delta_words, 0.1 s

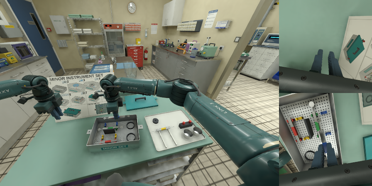R -129 397 360, 1 100 0, -13 0 99, 9. L -446 393 357, 0 100 1, -11 -1 99, 16. Base. Camera 517, 0 56 83, 100 0 0

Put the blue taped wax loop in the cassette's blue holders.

R left 37 down 16 away 6 cw 1 tipleft 1 close 9 L right 0
